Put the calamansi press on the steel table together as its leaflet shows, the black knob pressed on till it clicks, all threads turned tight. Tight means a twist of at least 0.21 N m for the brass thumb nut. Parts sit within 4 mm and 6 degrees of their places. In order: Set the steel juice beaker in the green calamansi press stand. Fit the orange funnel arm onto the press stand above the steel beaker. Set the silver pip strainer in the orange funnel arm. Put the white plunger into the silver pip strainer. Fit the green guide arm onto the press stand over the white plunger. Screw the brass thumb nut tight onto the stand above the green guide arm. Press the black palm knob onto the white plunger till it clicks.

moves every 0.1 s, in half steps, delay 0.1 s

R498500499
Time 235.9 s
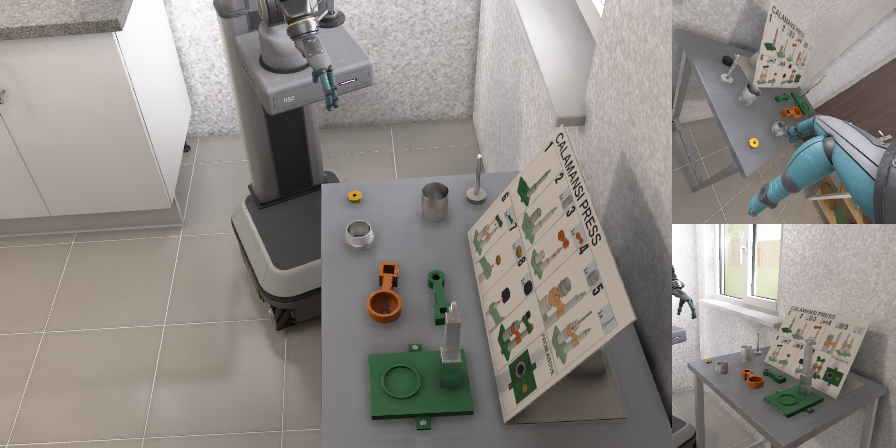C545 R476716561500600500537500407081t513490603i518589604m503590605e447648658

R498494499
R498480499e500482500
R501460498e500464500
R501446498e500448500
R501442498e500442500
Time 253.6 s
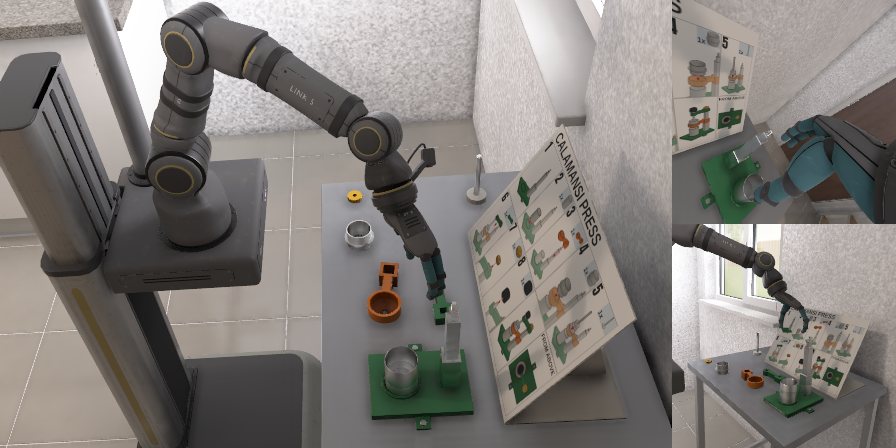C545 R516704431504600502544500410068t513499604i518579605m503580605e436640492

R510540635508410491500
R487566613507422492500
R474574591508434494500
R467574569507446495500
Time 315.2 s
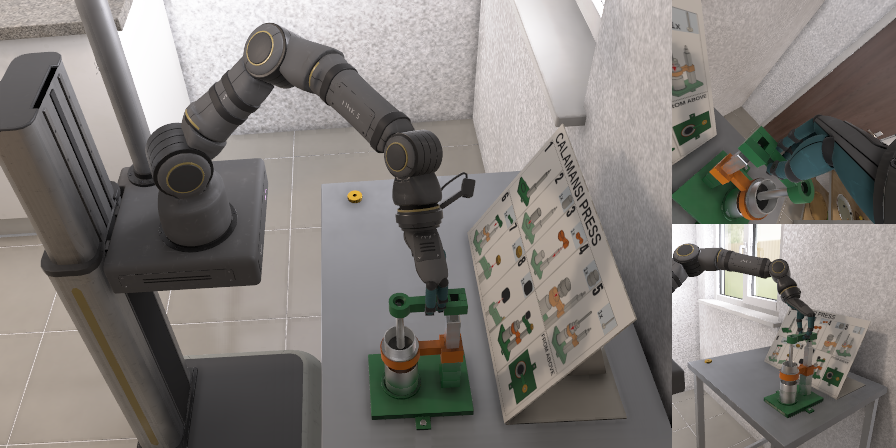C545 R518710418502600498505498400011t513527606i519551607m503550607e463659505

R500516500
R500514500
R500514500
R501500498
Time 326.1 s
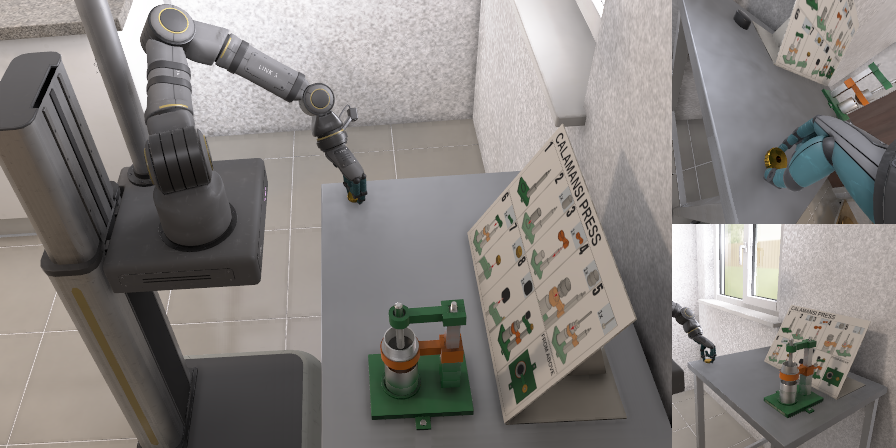C545 R488763533500600500551500414015t513520604i513558606m505536559e406674556

R514376456500490500500
R523366427500486500500
R531370400500482500500m500500497
R539384378500476500500
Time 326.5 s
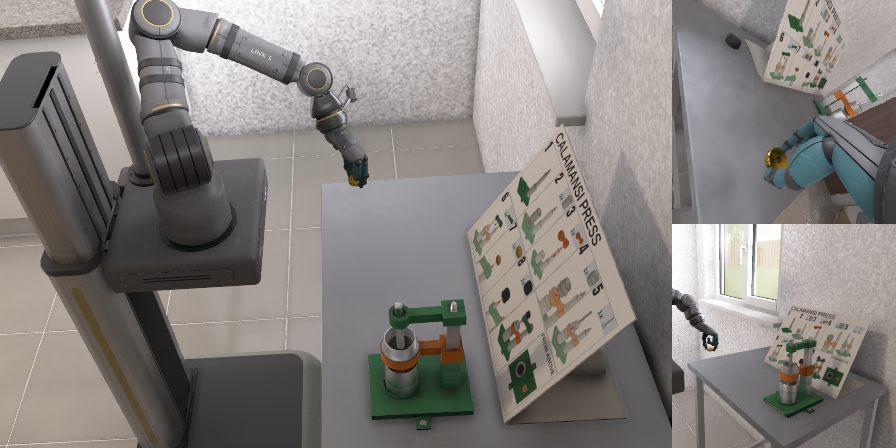C545 R490746528500600500555500416015t513520604i513558605m505537556e403665550

R543396361500470500500
R547410350500464500500
R548422343499458502500m500501499
R549432339497454500500
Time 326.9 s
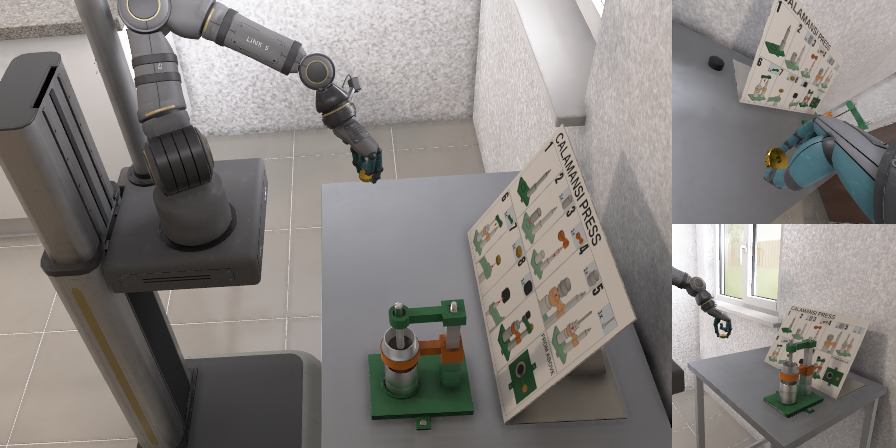C545 R497728509500600501567501425015t513520604i512558605m505537554e406652538

R551438336498450499500
R553446334498450499500
R551452333498454499500
R550458335498458499500
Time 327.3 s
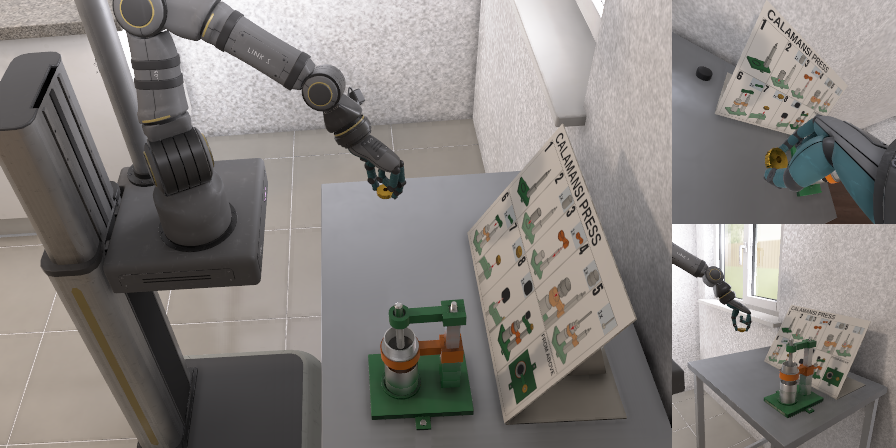C545 R505717485500600501584501445015t513520604i512558605m505538553e413639517

R548462333498462499500
R550464332497468500500
R551464330497472500500
R552466329498478499500
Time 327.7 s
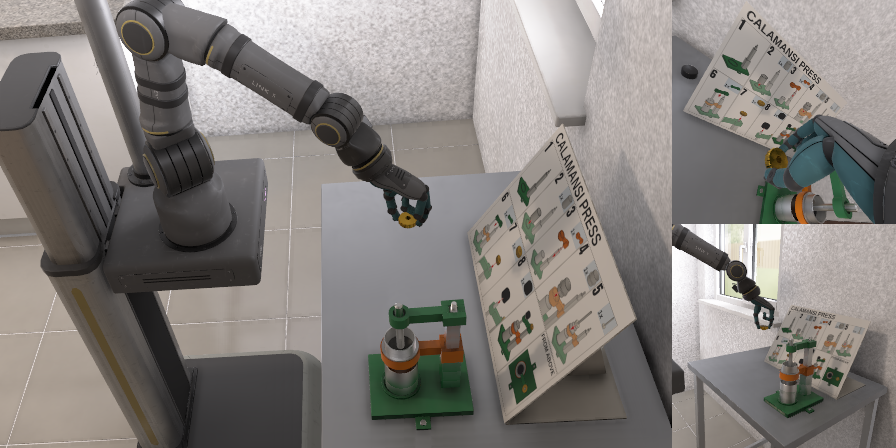C545 R513711460500600501593501465015t513520604i512558605m505538553e421636495

R552468332498484499500
R549474339498490499500
R544482356e549554391
R534498390e538548416
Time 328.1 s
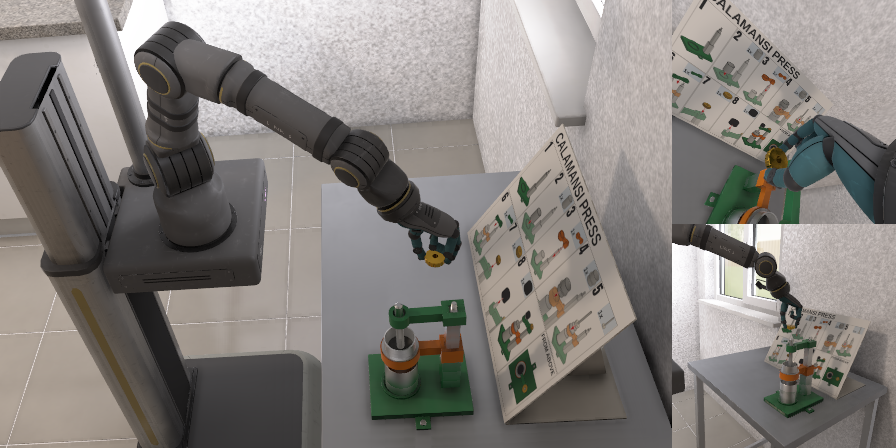C545 R521706433499600501597501474015t513520604i512558605m505538553e430641476

R523510427
R511512462
R506508484
hold
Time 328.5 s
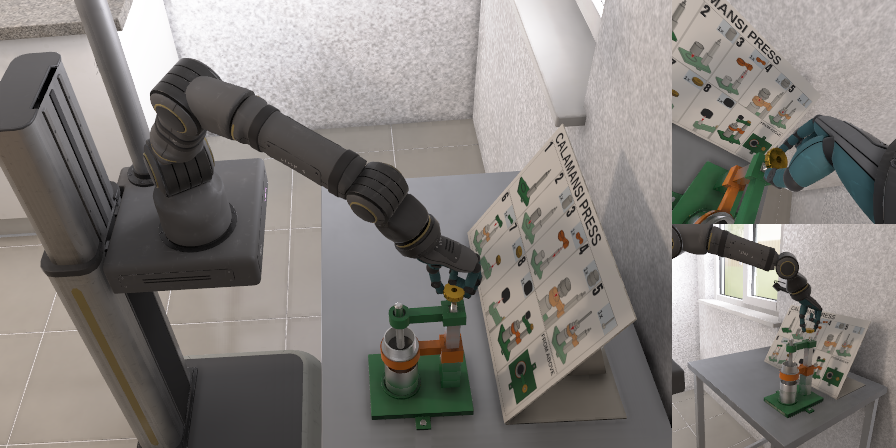C545 R526706419499600501597501475015t513520604i512558605m505538553e435648465

hold
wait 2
R502502501
R500506503
R499510502
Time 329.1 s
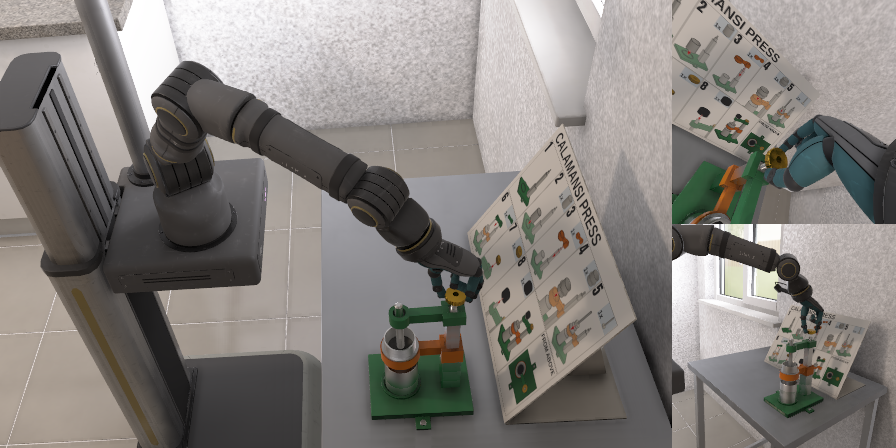C545 R526707418500600500597500475015t513520604i512558605m505538553e436648465

R499514502
R500514500
R500514500
R500514500
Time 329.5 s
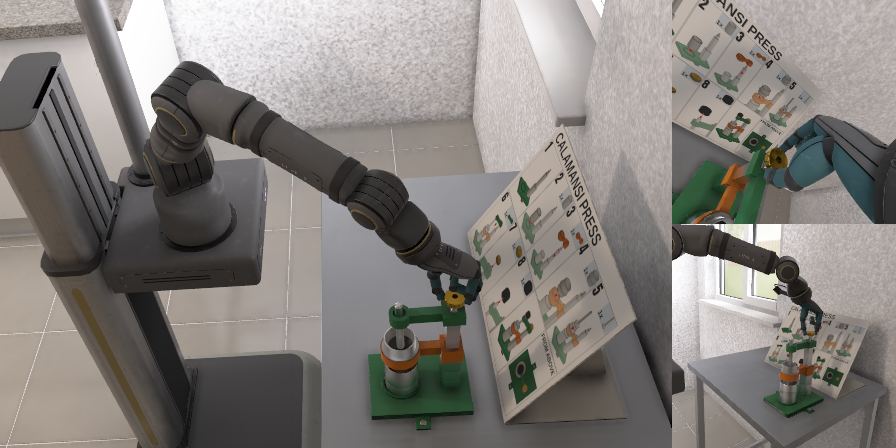C545 R526709418500600500597500475015t513520604i512558605m505538553e436648465

R500514500
R502512501
hold
R502504501
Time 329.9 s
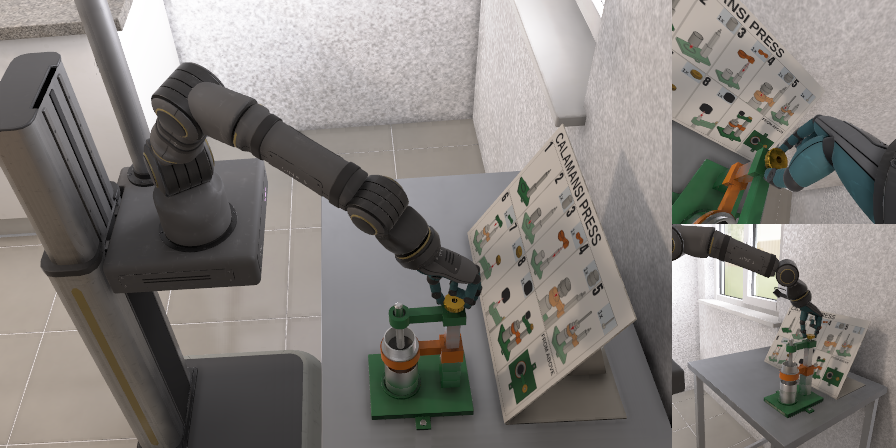C545 R526711418500600500597500475016t513520604i512558605m505538553e436649464

hold
hold
R502500501
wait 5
R503500500500516500500
R503500500500532500500
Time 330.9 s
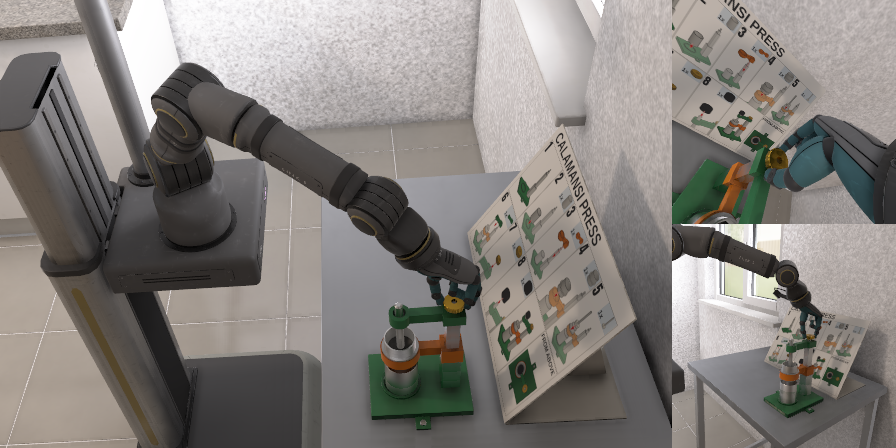C545 R526711418500600500597500475016t512520604i512558605m505538553e436648464

R503500500500546500500
R501500498498552499500
R501500498498556499500
R501500498498556499500
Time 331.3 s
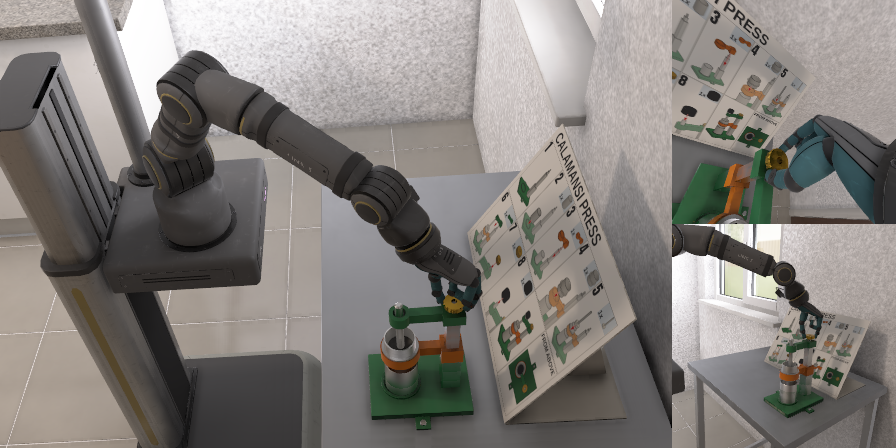C545 R526711418500600500589500454016t511519604i513557605m505538553e437647469

R501500498500556500500
R501500498500554500500
R501500498500540500500t504512498
hold
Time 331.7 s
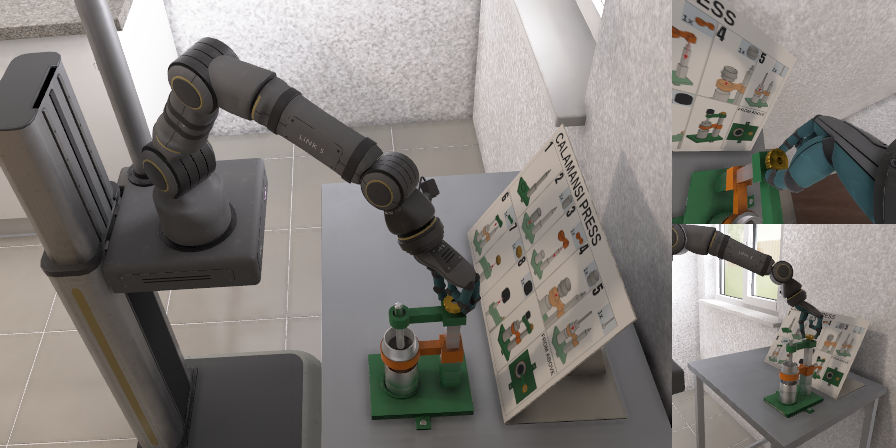C545 R526711418500600501571500430016t511519604i513557605m505538553e441645475

hold
hold
hold
hold
R492502509t502509498i501492498
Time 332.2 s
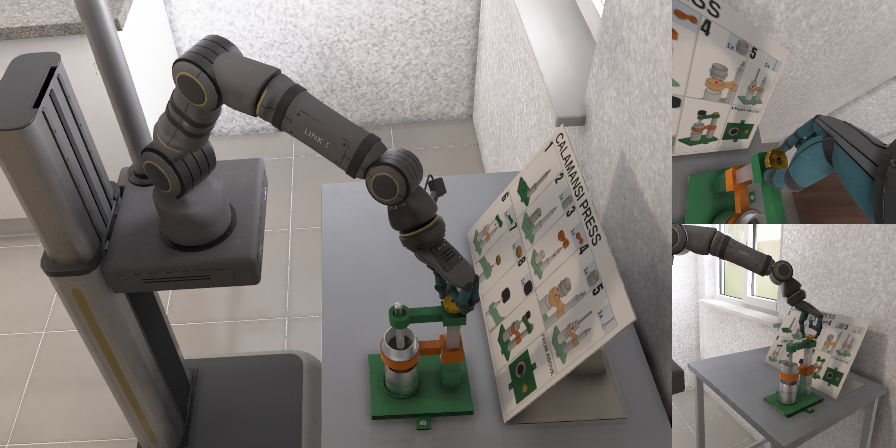C545 R526711418500600500566500425016t512519605i513557605m505538553e442645477

R481502516t501503500i501497500
R469502515500494500500t500499500i500501500
R455502509500488500500t500496500
R451502505500484500500t499495500i500495499
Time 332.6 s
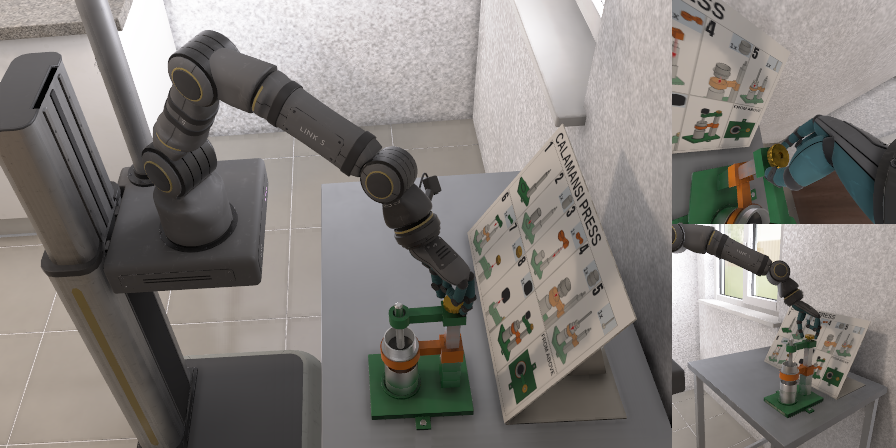C545 R524711420501600500567499426019t513520604i512567606m505538553e440644478

R452502506500482500500t500496500i501493499
R467500514500480500500t500495500i502494499m500500501
R483498520499480502500i502495499m500499505
R499498523499478502500t500498500i502496500m500499506
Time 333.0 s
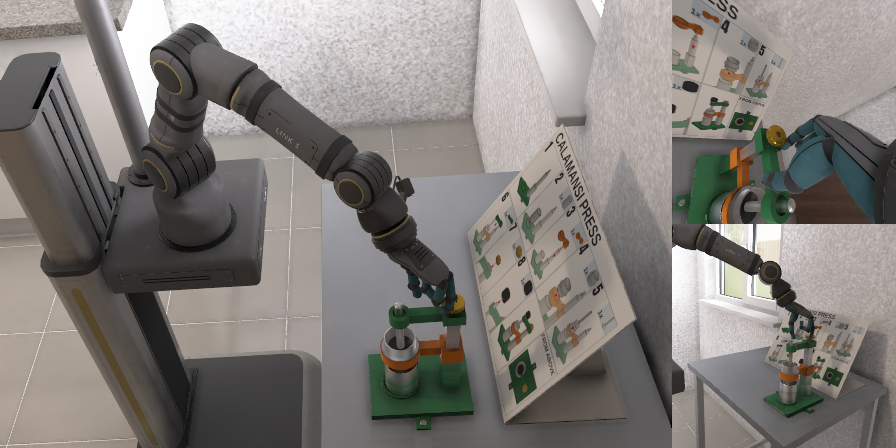C545 R517711420501600500574499433025t512515604i512566605m505537554e434641479

R513498525502478501500m500499506
R526500525502478501500m500500505
R536502526500478500500i502501500m500500502
R541502517500478500500i502506501m500500502
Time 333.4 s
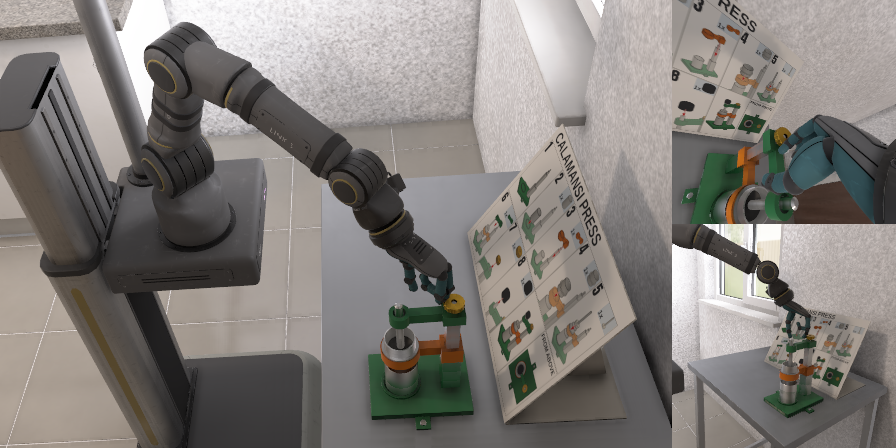C545 R517711424501600500581499441020t512514604i513556604m505536561e433641479

R537504506500478500500i501510501
R526504491502478501500i500512502
R515502479500480500500i499512501
R500500469500480500500i499510501
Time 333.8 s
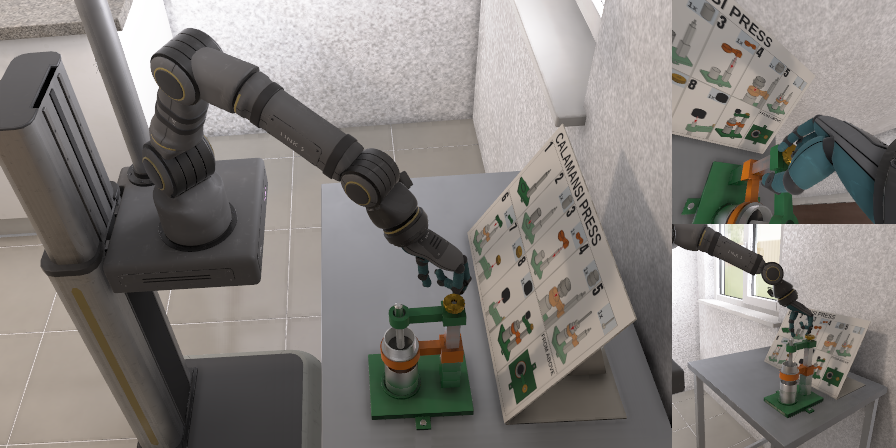C545 R523711425500600500587500451023t512514604i515562605m505536562e435642477

R489500464500480500500i499506500
R477500462500480500500
R469500460500480500500i499499500
R465500467500480500500i498495500
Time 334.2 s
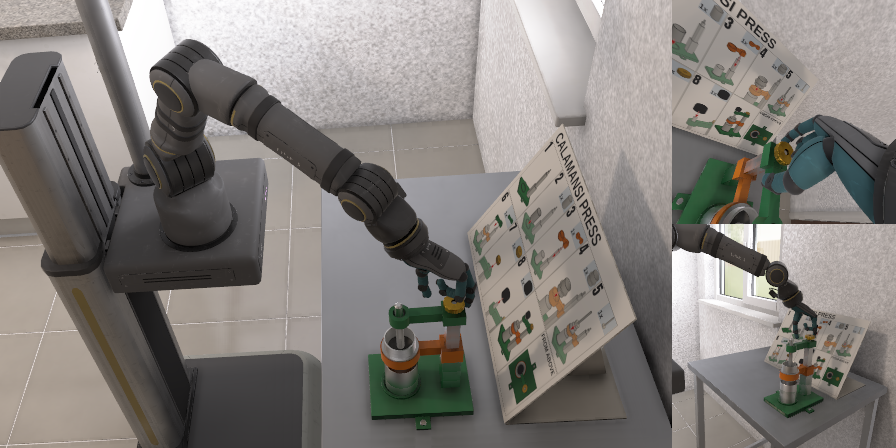C545 R522711421501600500592500461029t512514604i515575605m505536562e434644472

R464500474500482500500i498490500
R471500491500480500500i498486500
R478500505500480500500i499485500
R490500518500478500500i501486499
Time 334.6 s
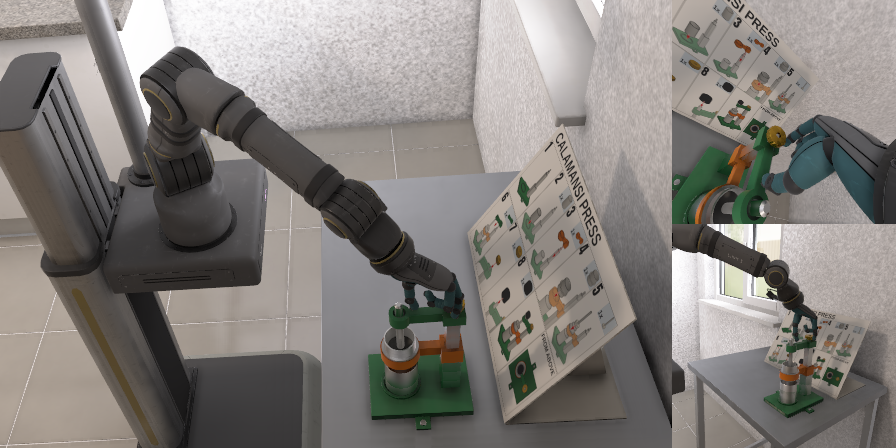C545 R517712416501600500595499470028t512514604i511571605m505536562e432645469

R501500527500480500500i502489499
R513500535500478500500
R521500537500478500500i501498500m500501500
R526502531500478500500i500503501
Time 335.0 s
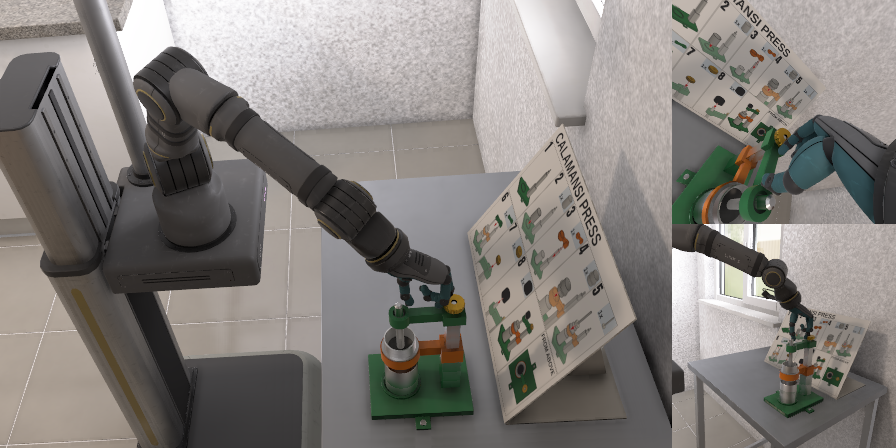C545 R516711420501600500598499480019t512514604i513555604m505536562e430644469

R530504520502478501500i500507502
R527504505502480501500i500511502
R523502491502480501500i500513502
R514502475500480500500i499514502
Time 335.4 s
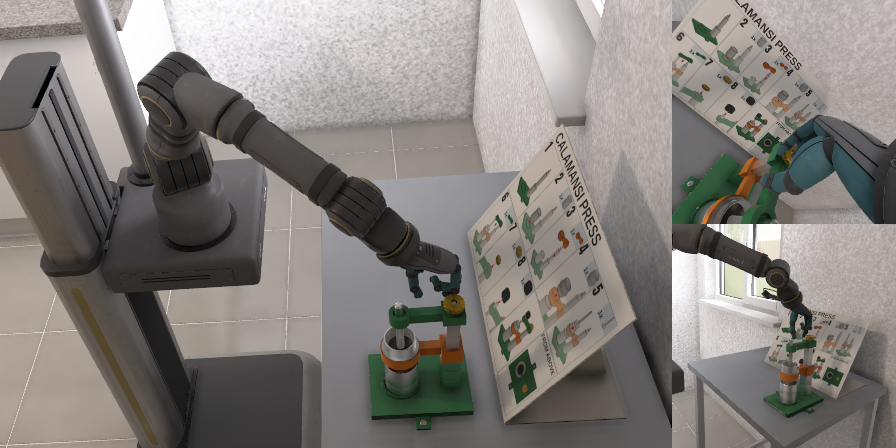C545 R520711423501600500600499492020t512514604i514555604m505537562e431646467

R507502461500480500500i498513501
R496502452498480499500i498510500
R487502447497480500500
R479500453499480502500i498498500
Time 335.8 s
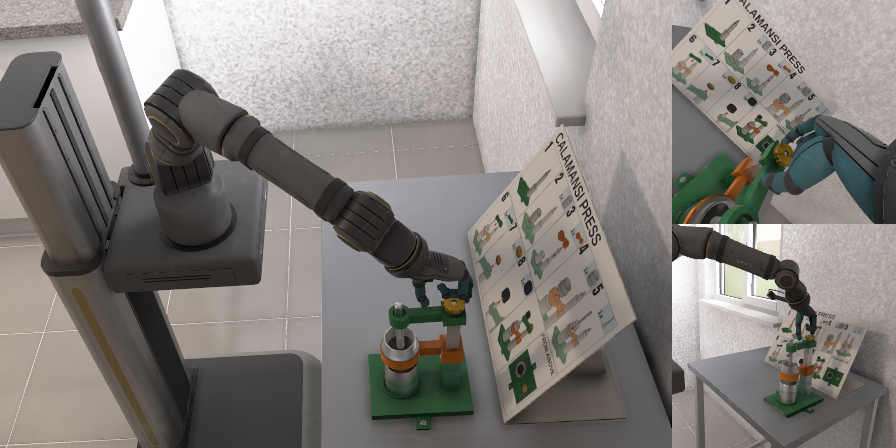C545 R521712419501600500600499503029t512514604i514574606m505537562e433649461

R476500464500480500500i498493500
R476500479500480500500i499489500
R478500495500480500500i500487500
R484500510500480500500i501486500
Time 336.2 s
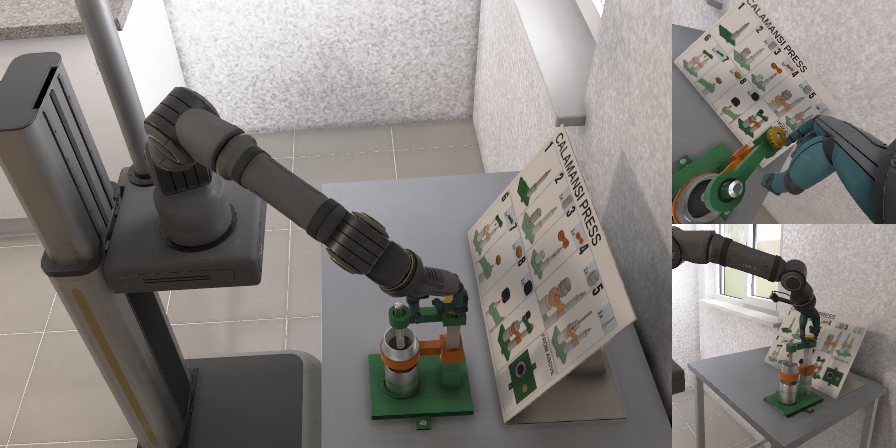C545 R518712413501600500599499513029t512514604i510573605m505537562e433653456

R489500525500480500500i502488499
R497500537500478500500i502491499
R505500544500478500500i502496500
R513502540499478502500i501502501
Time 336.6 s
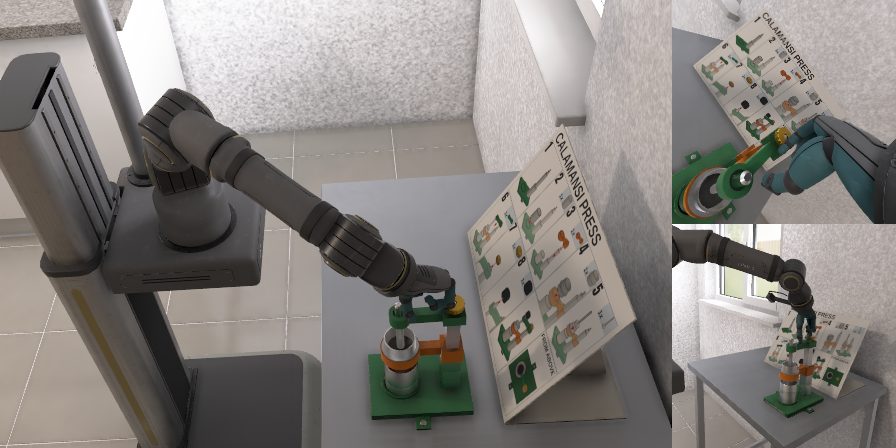C545 R516711416501600500597499523020t512514604i513556603m505537562e432653456

R519502530500478503500i500507502
R523502517502478501500i500510502
R526502501500478500500i499512502
R524502484500480500500i499513502
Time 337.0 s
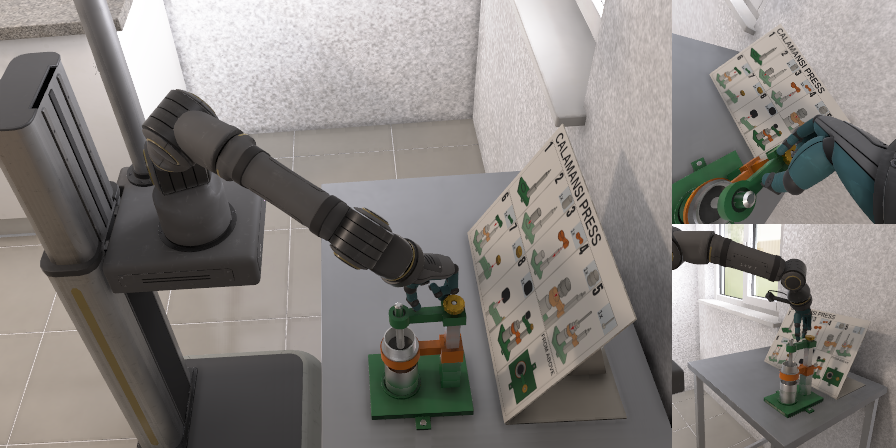C545 R518711420501600500594499534020t512514604i514555604m505537562e433654456

R523502473500482500500i498513501
R531504476500488500500i498512500
R536506489i497506499
R530504502i498500500
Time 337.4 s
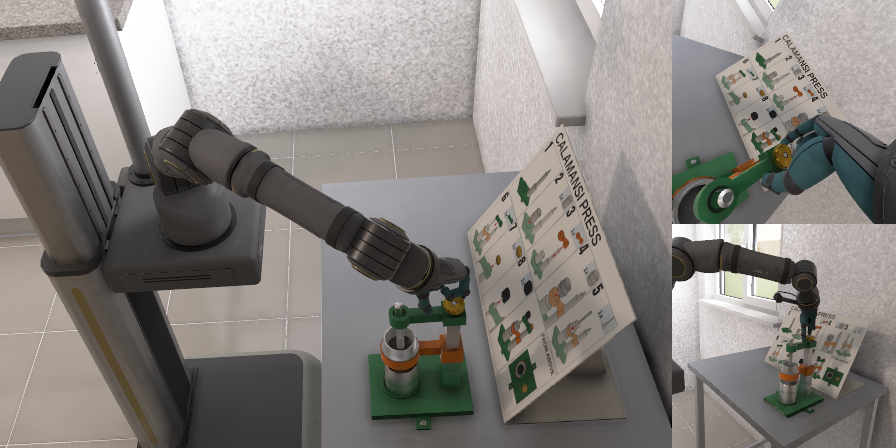C545 R522712418501600501590499543028t512514604i514572605m505537562e438660452

Ri499496500
Ri500494500
hold
Ri500497500
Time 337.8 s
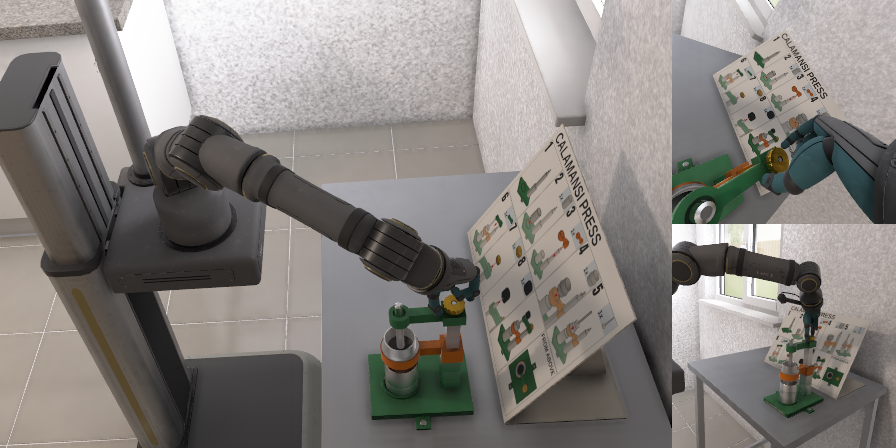C545 R525712418501600500590499544026t512514604i512567605m505537562e441662451

hold
R498498499
R487496494499500502500
R476494485
R475496474
R480498465
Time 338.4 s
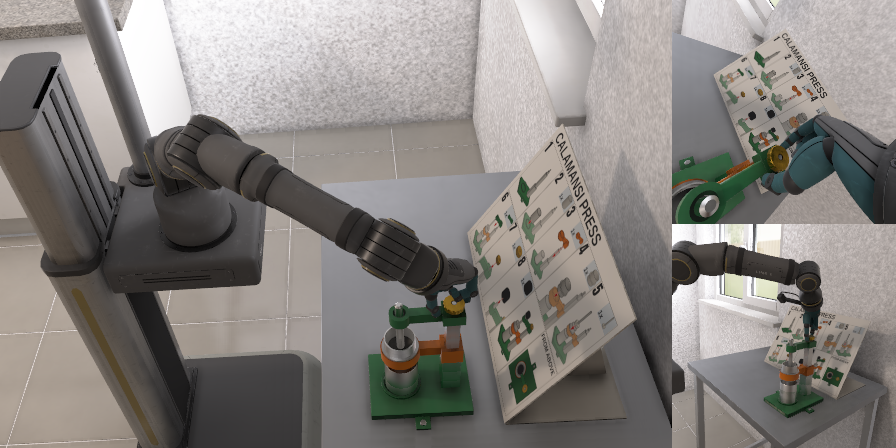C545 R524712418500600500590500544025t512514604i512566605m505537562e440661451

R484500460499500502500i501494500
R482500463i501490500
R477500478i501487499
R475500495i502486499
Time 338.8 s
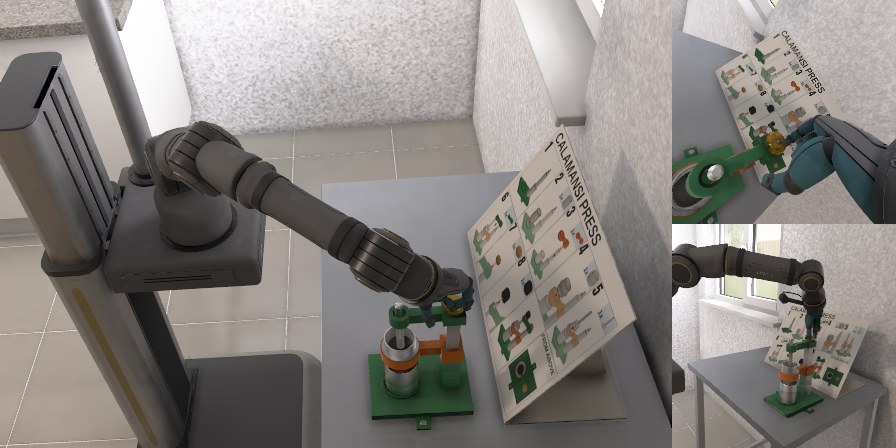C545 R522712412500600500590500544029t512514604i512573605m505537562e440664450

R475500513i502488499e472480502
R481500528i502492499
R487500539i502496500
R495500546i501500501
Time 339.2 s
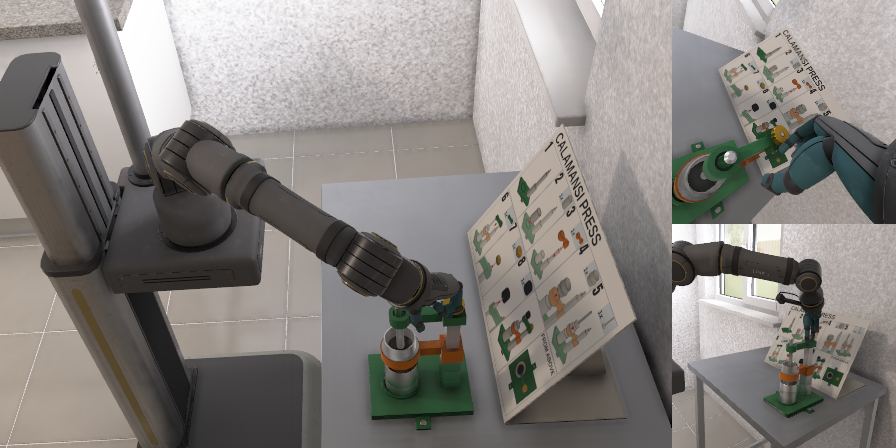C545 R518712412500600499590500543022t512514604i513558604m505537562e437661450

R505500544i501504501
R513502537i500508502
R520502523i500510502
R525502511i499512502
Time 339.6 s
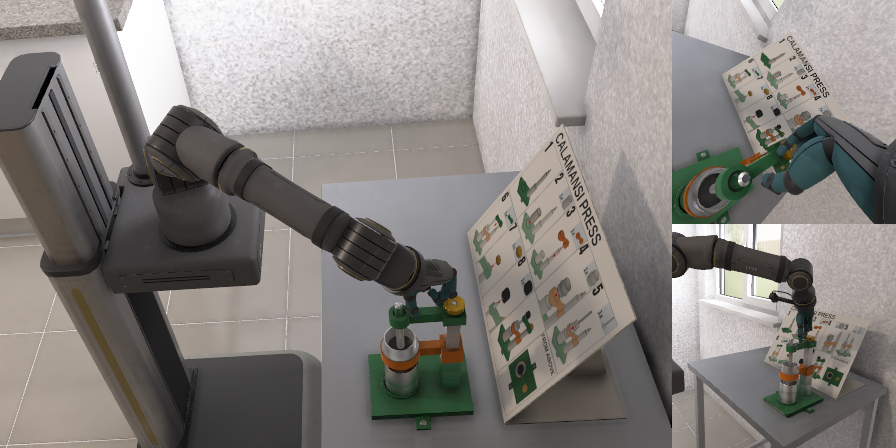C545 R517711418500600499590500543019t512514604i514554604m505537562e434657452

R526502491i499514501
R524502476i498514501
R518502460i497513500
R510502451
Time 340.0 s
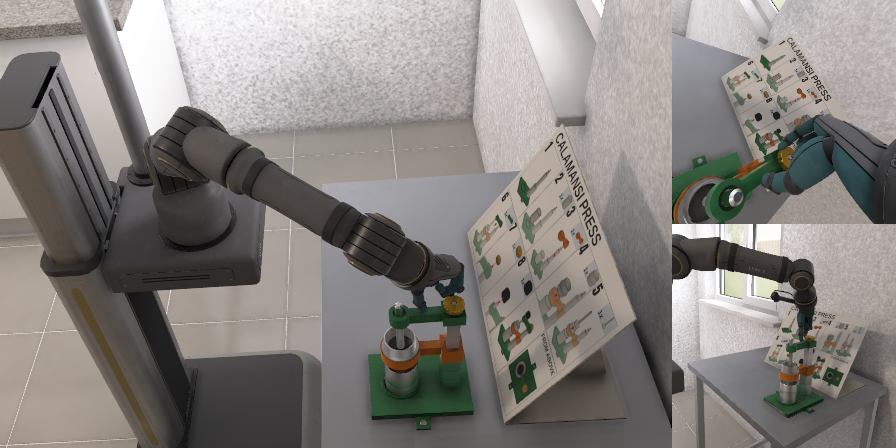C545 R520711419500600500590501544025t512514604i515566606m505537562e437659452

R499502455i497498499
R489502464i498492500
R481502479i499489500
R478500489i500487500
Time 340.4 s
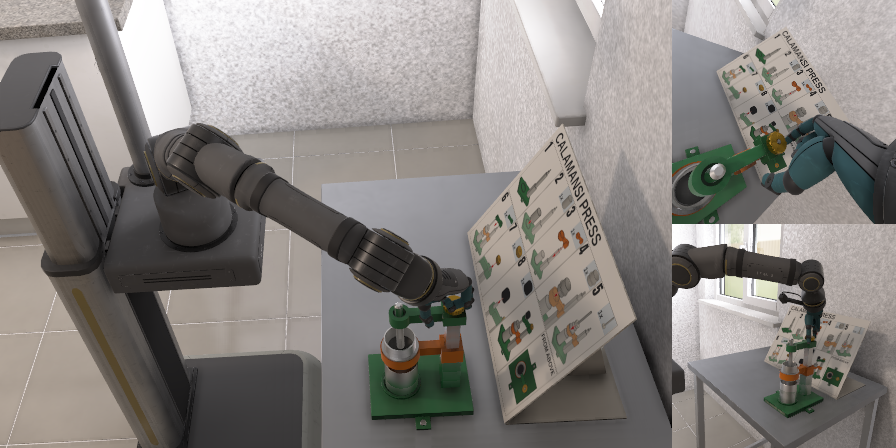C545 R521712413500600500590500544031t512514604i512577605m505537562e440664449

R478500492i501488500
R484498488i502488500
R503498490i502491500
R530500496i501498500
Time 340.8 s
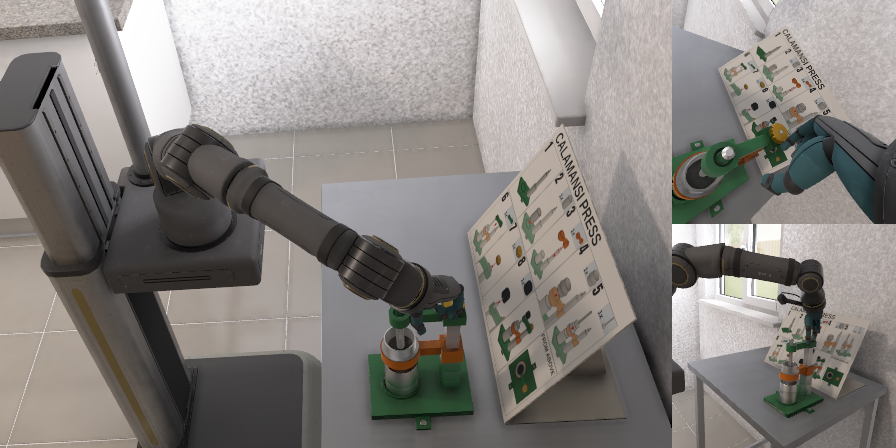C545 R518712410500600499590500543024t512514604i512564605m505537562e438663449

R546500514i500503500
R549500532
R535500548
R520502554
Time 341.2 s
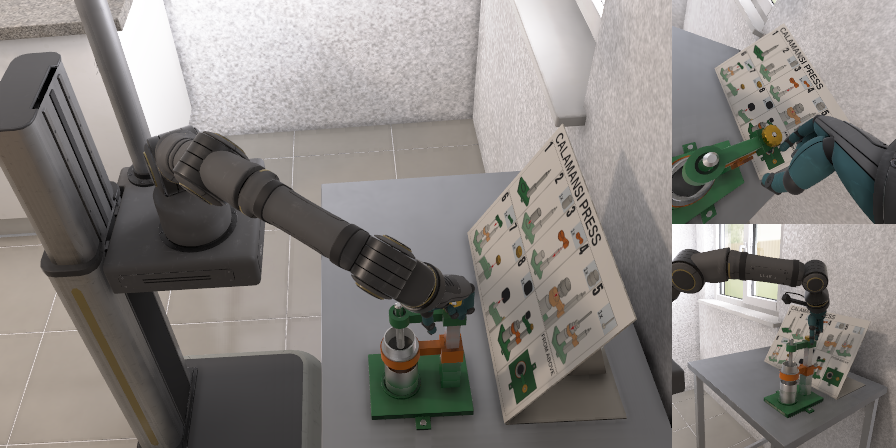C545 R523712411500600500590501544024t512514604i512563605m505537562e442667449

R508502543
hold
hold
hold
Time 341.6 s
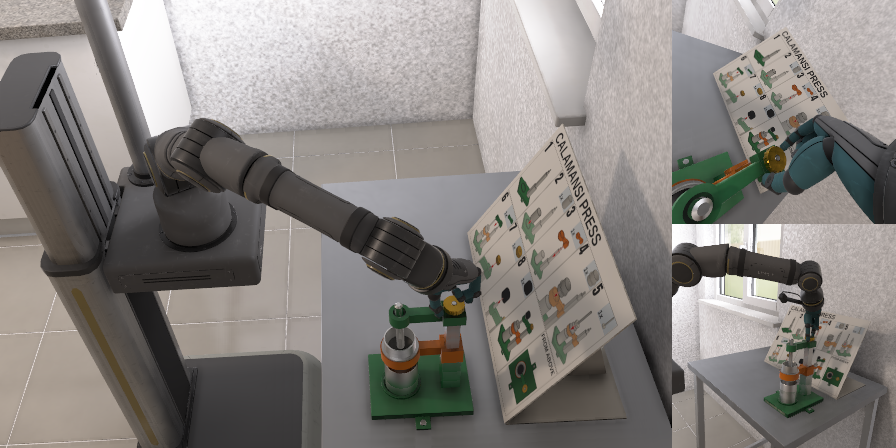C545 R526712418500600499590501544024t512514604i512564605m505537562e441662451

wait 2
Rt500506500i500495500
Rt500511500i500490500
Rt501504500i501497500
Rt501509498i501492499m500500498
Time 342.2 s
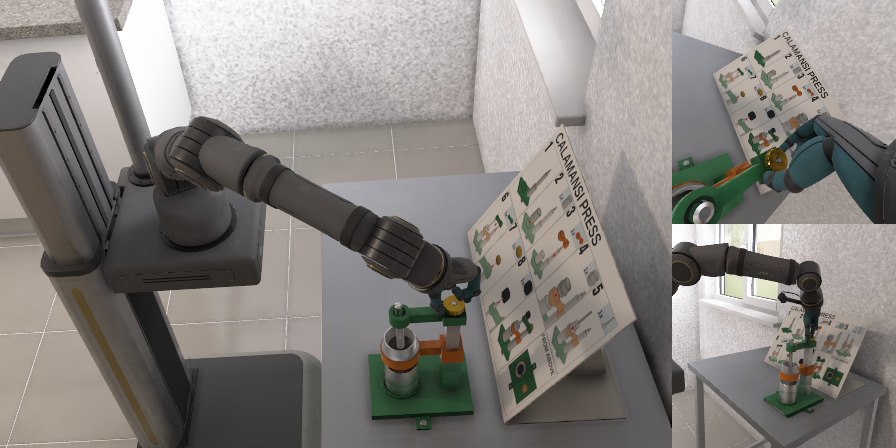C545 R525712418500600499590501544018t512518605i512560605m505537562e441662451

Rt501516496i502486496m500500497
Rt501519494i502482494
R502498501500510500500m500500497
R500498503500526500500t501520494i503481494
R500498503500542500500m500500497
